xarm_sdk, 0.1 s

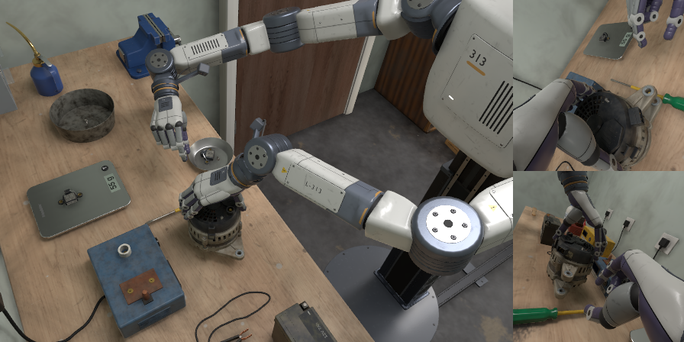R 572 -378 138, 0 55 -84, 47 74 48, 20, tips 15 23 125, 15 72 126, 6 43 74, -10 40 66, -22 39 59. L 586 -207 137, 0 0 -100, -84 54 0, 96, tips 14 16 122, 20 -107 123, 4 -106 125, -13 -101 122, -28 -99 105. Base. Camera 833 280 914, -38 -52 -77, -85 53 6
right.set_servo_cartesian([572.5, -377.9, 137.7, 150.1, -14.8, 155.9])
right.set_gripper_position(176)
right.move_thumb(15.0, 22.5, 124.7)
right.move_index(14.9, 71.6, 125.7)
right.move_middle(6.1, 43.3, 74.3)
right.move_ring(-9.9, 40.3, 65.8)
right.move_little(-21.6, 38.9, 59.2)
left.set_servo_cartesian([586.2, -207.0, 137.2, -180.0, -0.3, -122.6])
left.set_gripper_position(850)
left.move_thumb(14.3, 15.7, 121.6)
left.move_index(20.5, -106.6, 123.2)
left.move_middle(3.8, -105.6, 124.9)
left.move_ring(-12.7, -101.4, 121.6)
left.move_little(-27.8, -99.3, 105.0)
base.move(0.0, 0.0, 0.0)

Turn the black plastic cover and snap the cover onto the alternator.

right.set_servo_cartesian([573.2, -378.1, 137.1, 150.1, -14.9, 155.9])
right.set_gripper_position(175)
right.move_thumb(14.8, 21.7, 124.0)
right.move_index(14.7, 70.7, 124.9)
right.move_middle(6.0, 43.4, 74.4)
right.move_ring(-10.0, 39.9, 65.8)
right.move_little(-21.4, 38.9, 59.2)
left.set_servo_cartesian([586.2, -207.0, 128.2, -180.0, -0.3, -122.6])
left.set_gripper_position(810)
left.move_thumb(13.4, -11.4, 126.6)
left.move_index(19.0, -89.6, 127.2)
left.move_middle(4.5, -94.0, 125.8)
left.move_ring(-11.7, -94.8, 122.6)
left.move_little(-27.4, -100.4, 104.4)
base.move(-0.1, 0.0, 0.0)
